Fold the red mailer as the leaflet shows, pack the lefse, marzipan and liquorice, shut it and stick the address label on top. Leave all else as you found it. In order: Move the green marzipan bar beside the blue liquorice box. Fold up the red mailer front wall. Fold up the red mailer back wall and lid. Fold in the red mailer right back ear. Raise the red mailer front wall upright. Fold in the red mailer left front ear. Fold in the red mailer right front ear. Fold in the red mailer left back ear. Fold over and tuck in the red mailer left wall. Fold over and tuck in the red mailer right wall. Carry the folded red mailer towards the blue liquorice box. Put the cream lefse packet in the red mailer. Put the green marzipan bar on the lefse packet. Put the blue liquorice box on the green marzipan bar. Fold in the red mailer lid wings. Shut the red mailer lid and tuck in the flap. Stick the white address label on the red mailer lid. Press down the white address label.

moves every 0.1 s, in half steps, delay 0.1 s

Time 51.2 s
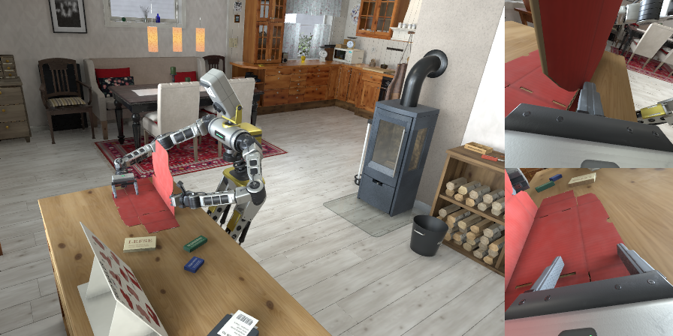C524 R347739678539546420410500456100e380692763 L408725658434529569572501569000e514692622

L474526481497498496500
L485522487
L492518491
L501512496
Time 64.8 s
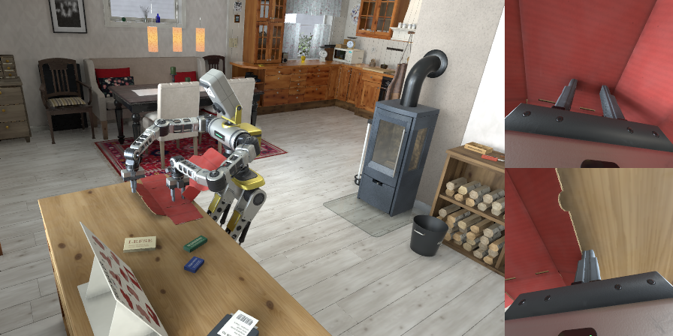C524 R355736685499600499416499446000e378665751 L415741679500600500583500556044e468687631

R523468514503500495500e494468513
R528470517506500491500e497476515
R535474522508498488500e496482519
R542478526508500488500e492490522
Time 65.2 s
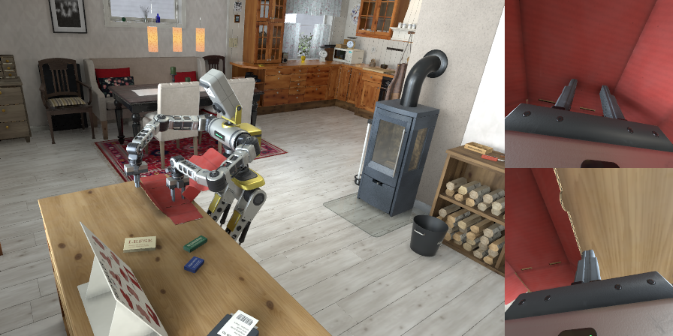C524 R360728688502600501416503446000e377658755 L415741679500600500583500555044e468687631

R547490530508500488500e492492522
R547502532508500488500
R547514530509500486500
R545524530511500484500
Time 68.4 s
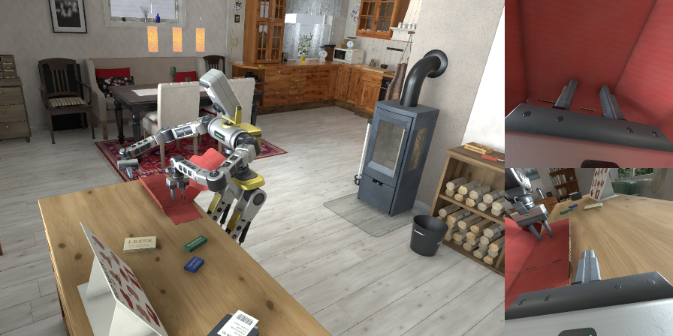C524 R343726711541519411409500458000e378693796 L415741679500600500583500555044e468687631

hold
hold
R522508479502486500500
R546512463502474498512
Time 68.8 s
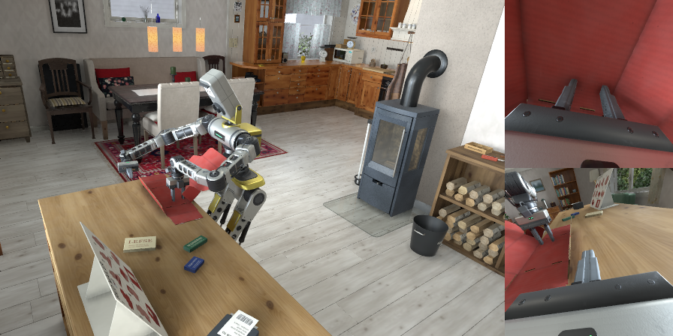C524 R343726711541514410409499458000e379694795 L415741679500600500583500555044e468687631

R550510476500478498500
R544506504500492500540
R539504513500500500530
R541502502500500500523
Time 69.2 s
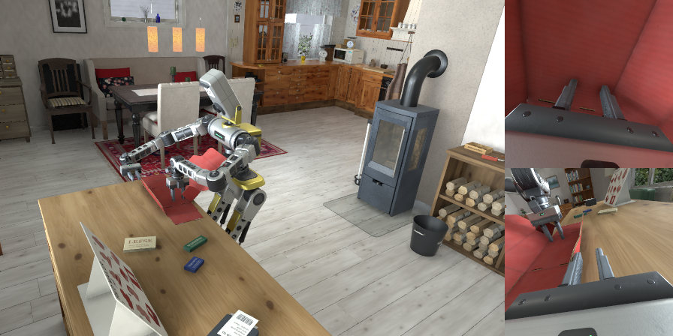C524 R353728708553514416415500447039e379696793 L415741679500600500583500555044e468687631

R542502488
R542502475500500500505
R538502466e501498506
R535500462502500500485
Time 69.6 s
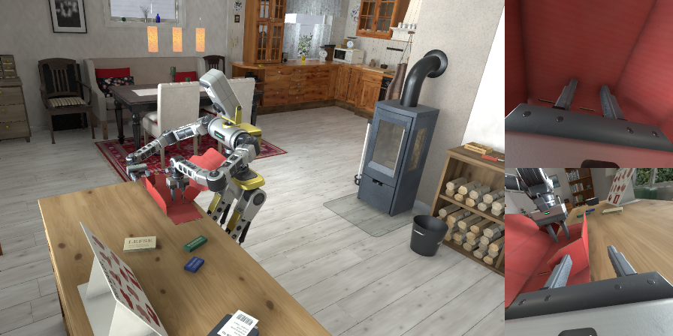C524 R362728706553514416415499447067e381696800 L415741679500600500583500555044e468687631

R535502469
R534502477500500500479
R528502478
R521502473500500500480
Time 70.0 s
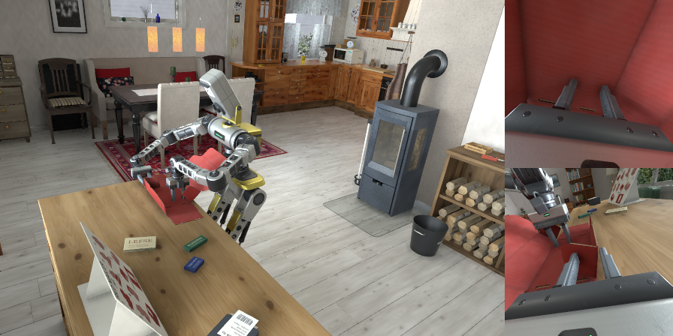C524 R370728700553514416415500447033e381696801 L415741679500600500583500556044e468687631

R513502475
R507502482500500500486
R498502490
R498502492
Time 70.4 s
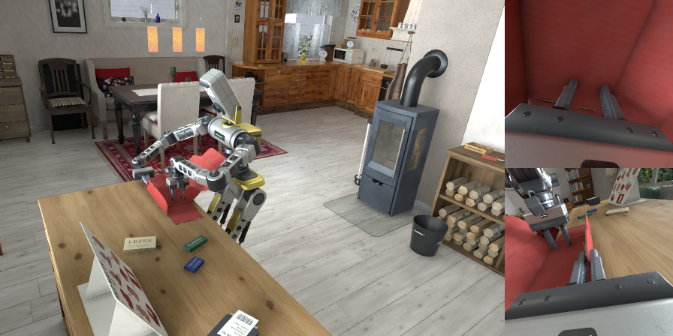C524 R373728696552514416415499447007e381697799 L415741679500600500583500555044e468687631

R498502492502500498500
hold
hold
R501502494500502500500
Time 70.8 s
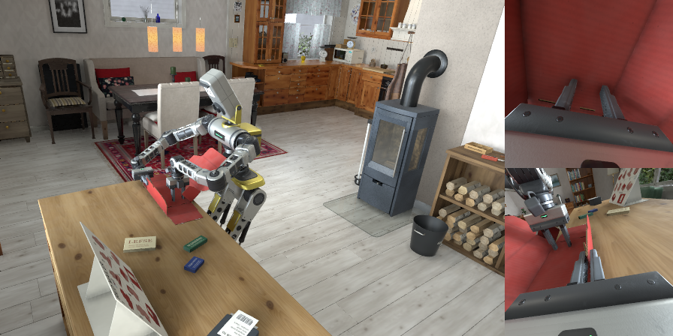C524 R372728696554514417416500446007e381697798 L415741679500600500583500555044e468687631

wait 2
L497480496502502500500
L497438493505504503495
L495408476514502511500
L501408461528502519494
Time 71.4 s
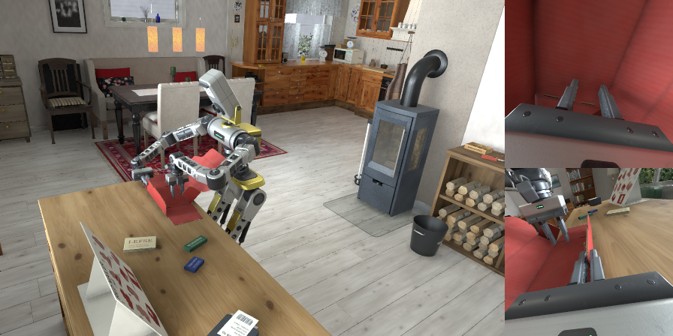C524 R373728695554514417416500446007e381697798 L414732677499600502584500554039e469684630

L500416449537500523500
L501426443542500526491
L499446433545498530500
L499472423545494530491
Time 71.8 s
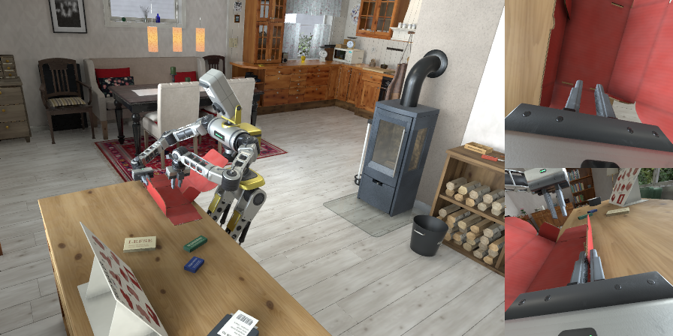C524 R373728695553514416416500446007e381697798 L414715666481593530584500554024e486679621

L500498416545492530500
L499516413543490530493
L498522409543490532500
L497524411541490533494
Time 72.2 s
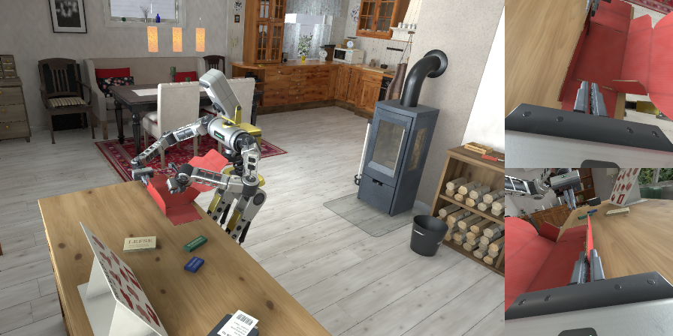C524 R372728695553514416416500446007e381697798 L414715648459572556580500559006e507684618

L491528420541492531500
L481532434543498530500
L467538457541504531500
L459542477536506530500
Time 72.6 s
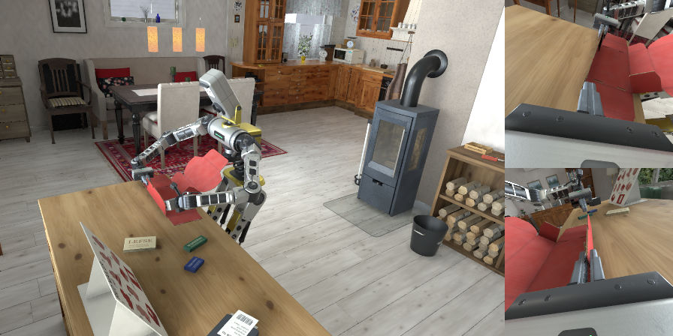C524 R372728695553514416416500446007e381697798 L412721631443540572578499563000e510693621

L452536514529512525500
L448528549522518516510
L470516555512514508509
L506508540502506502534
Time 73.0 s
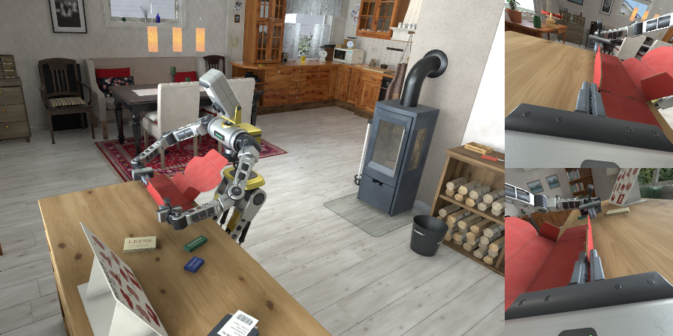C524 R372728695553514416416500446007e381697798 L402727636446515583584500554010e491703629

L524504530
L523502534500500500532
L510500541
L501500547500500500506
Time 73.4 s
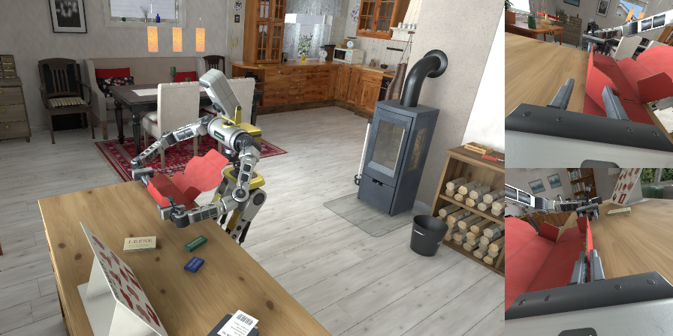C524 R373728695554514417416500445007e381697798 L405728644447514583584500554053e497706629

L492500551
L485502550500502500489e502504502
L482502544
L483500536500500500473
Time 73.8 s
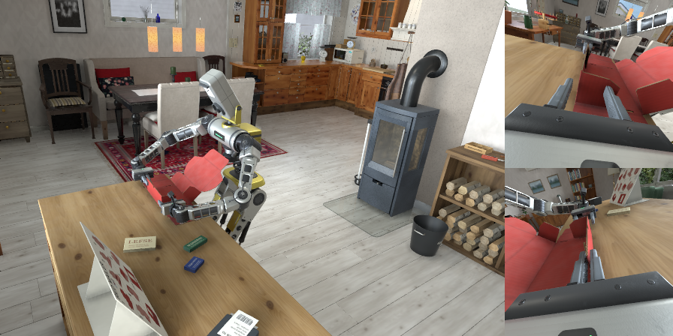C524 R373728695554514417416500446007e381697798 L403728654447514584585500553048e500708630

L479498529
L473500528500502500481
L469500518
L472502514500502500486
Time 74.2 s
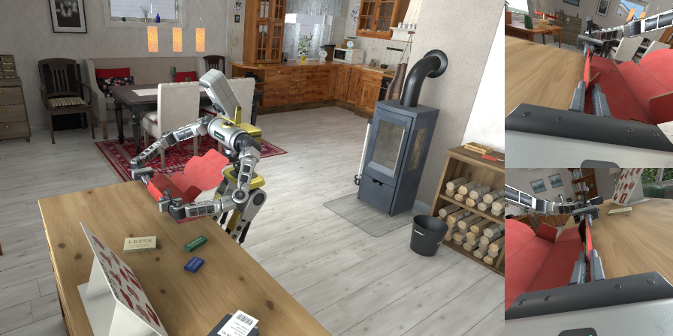C524 R373728695555514418417500445007e381697798 L398728659447514583584500554014e497708631

L480500502
L488502500
hold
hold
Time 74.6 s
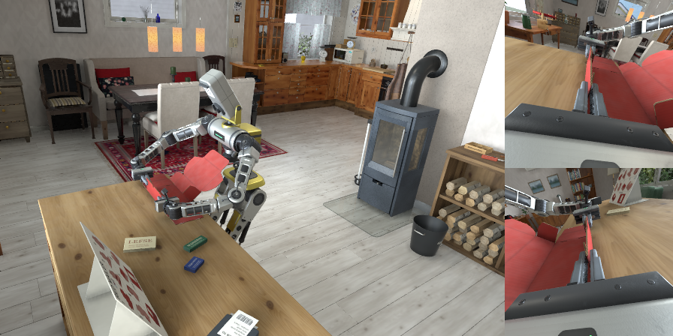C524 R372728696554514417416500446007e381697798 L395728659448514584585500553006e493708632

L494502503
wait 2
R504502497500502500510
R504502501500502500522
R504502511
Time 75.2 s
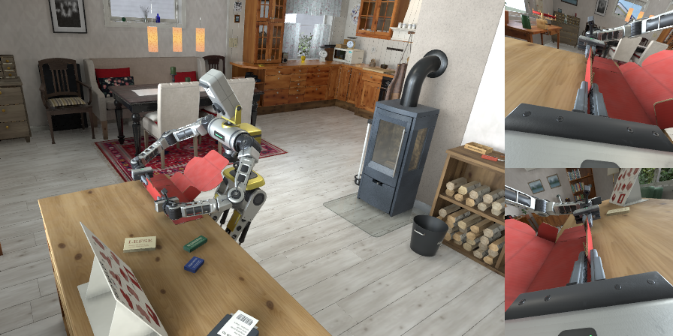C524 R372728696554514417416500446024e381697798 L395728659448514584585500553006e492708632

R501498524500502500512
R498498531
R491500536500500500504
R473500550
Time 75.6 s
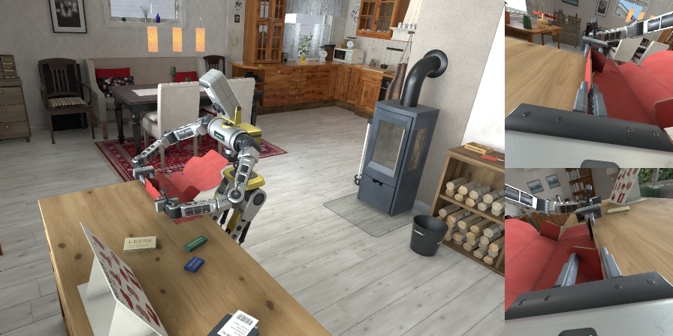C524 R372728701553514416416500446045e382697802 L395728659447514584585500553006e492709632

R460500569500500500490
R473498591e510476551
R498496606500500500489
R525494609
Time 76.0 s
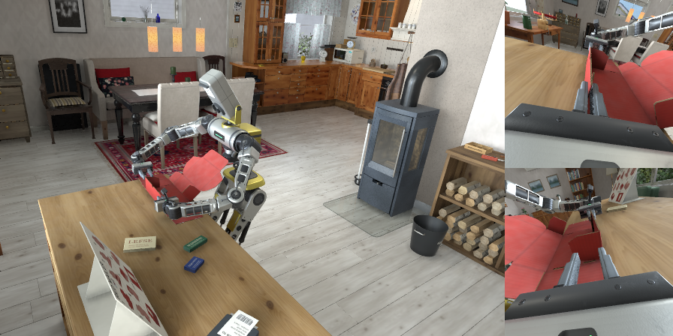C524 R366728718553514416415500447024e383694810 L395728659447514584585500553006e492709632

R548498601500498502489
R572502586
R588504573502500502493
R597508567
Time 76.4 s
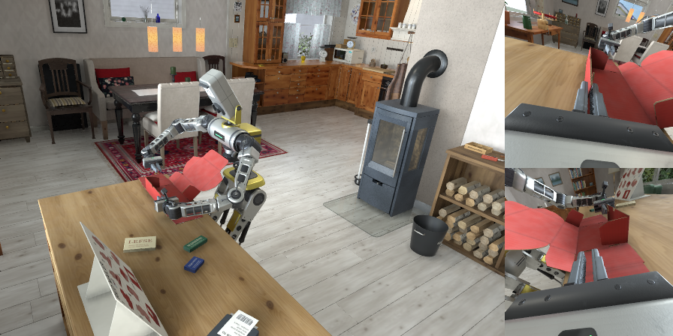C524 R379727738553515416415500447002e391685829 L395728659447514584585500553006e492709632

R598510564502498500495
R603516555500498498500
R598520542495500497500
R561514523
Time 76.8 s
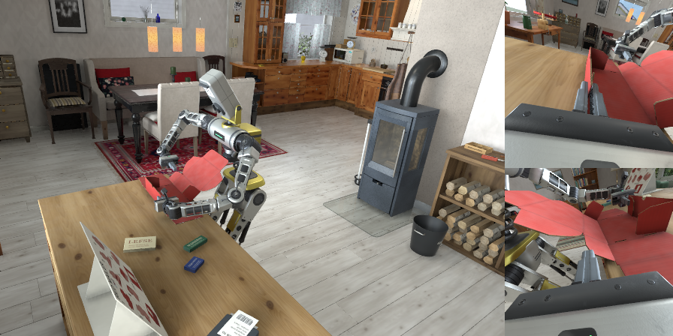C524 R400730751553515416415500447000e400673841 L395728659447514584585500553006e492709632

R520506506
R500502500500498500500
hold
R501500496
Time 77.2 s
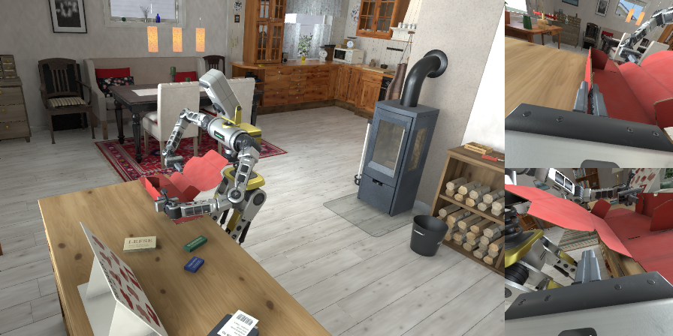C524 R405731753553514416415500447000e401671842 L395728659447514584585500553006e492709632

R516500477500498500500
R524500459500496500518
R504500456
R476498462500498500540
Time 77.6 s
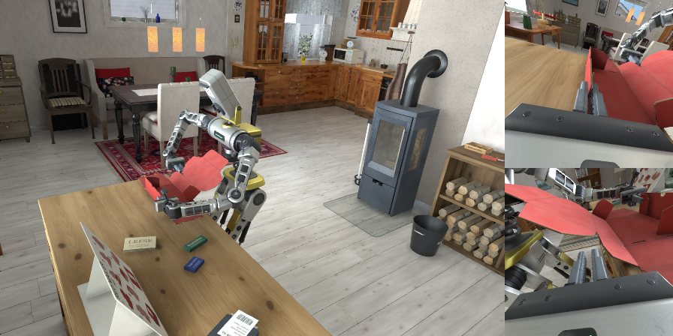C524 R409731747554514417416500445018e400674841 L395728659447514584585500553006e492709632

R468496463500500500540
R473496454502502500540
R489492455500500500534e484518481
R503490451500500500515e484516481
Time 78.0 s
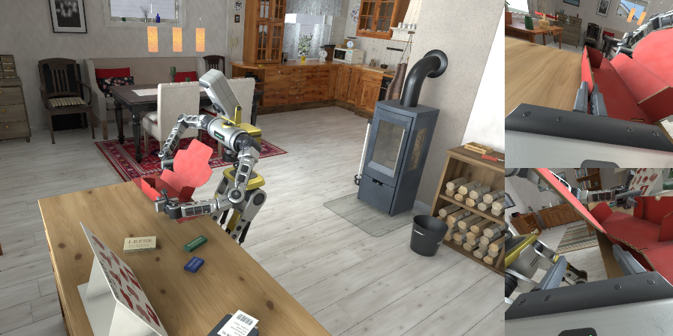C524 R403730739555514417417500445091e398679838 L394728659446514583584501554006e492709632

R517488452
R523488453500500500463
R504492448
R481498443500500500460
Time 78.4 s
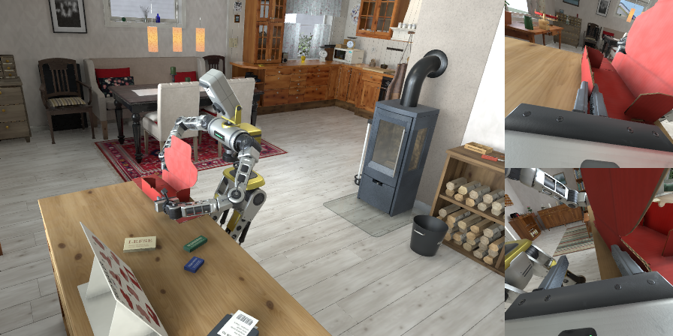C524 R406728729555514417417500445066e395683834 L395728659447514583584501554006e492709632

R479500447500500500472
R489500455500500500473
R496500468
R498500480500500500487
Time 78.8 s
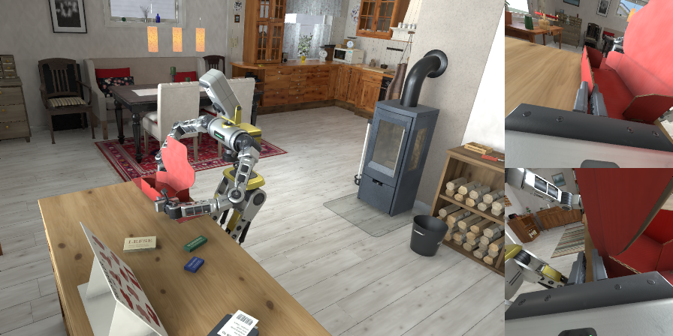C524 R403728718554513417416500445013e391689827 L394728659447514583584500554006e492709632

hold
R502502500
R503502504
hold
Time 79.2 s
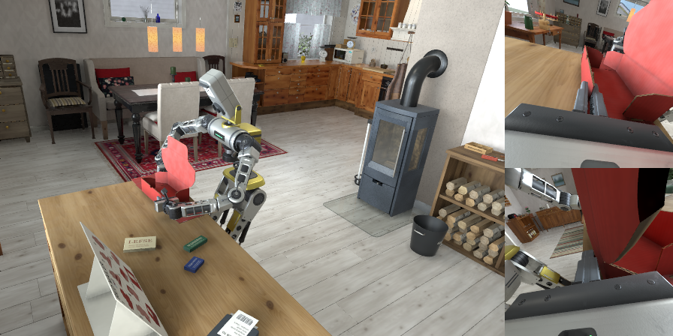C524 R403728717554514417416500445000e390690825 L394728659447514583584500554006e492709632

hold
hold
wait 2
R502498500
hold
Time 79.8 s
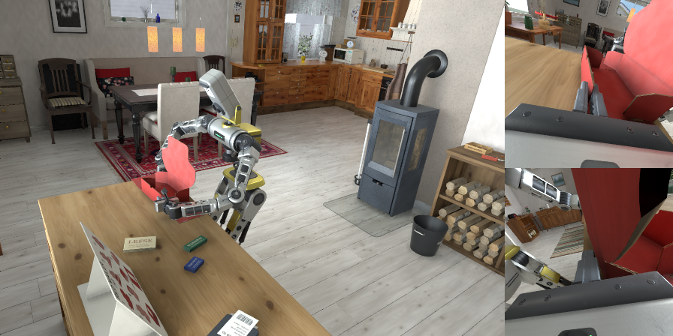C524 R403728717554514417416500445000e391690826 L394728659447514583584500554006e492709632

R502500500
hold
hold
R500500502502496500500
R495500517502488500500
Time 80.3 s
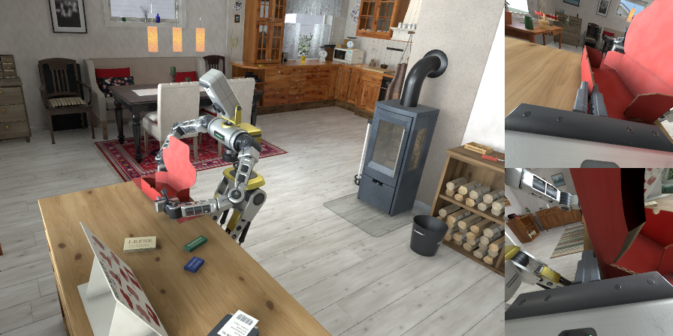C524 R403728717554514417416500445000e391690826 L394728659447514583584500554006e492709632

R487500535500480500500
R473500550500484500500
R460500555
R452500554
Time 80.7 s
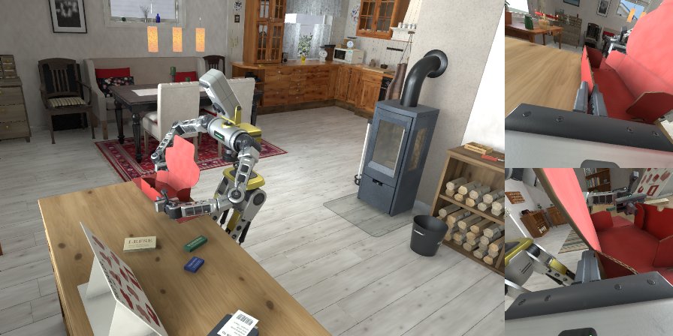C524 R399728725563514423422500437000e390688826 L394728659447514583584500554006e493709632

R450500546
R467500529
R487500509
R498500500
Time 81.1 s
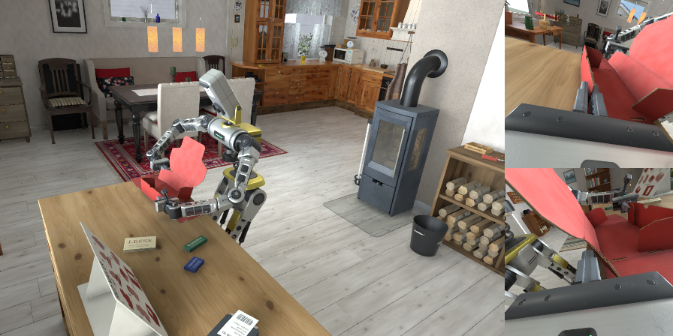C524 R391728733563514423423500437000e391686829 L394728659446514583584500554006e493709632

hold
R496500501500500500518
R481500506e493496493
R465500509500500500540
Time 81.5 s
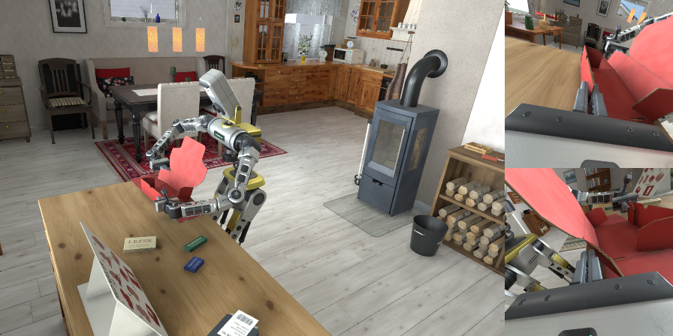C524 R390728734563514424423500436016e391686829 L394728659446514583584500554006e493709632

R469500498500498500528
R484500481500500500526
R502500467
R515500464
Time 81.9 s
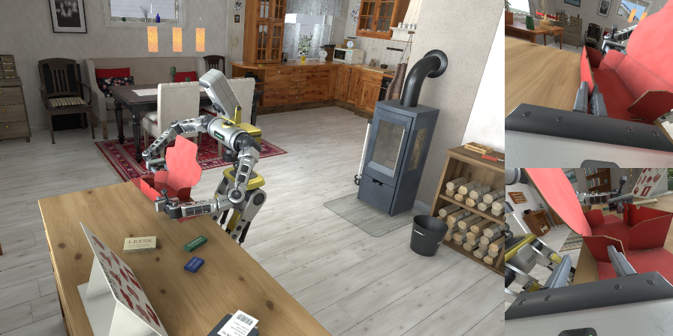C524 R385728732563514424423500436067e389687826 L394728659446514583584500555006e493709632

R514500477
hold
hold
hold
R513500481
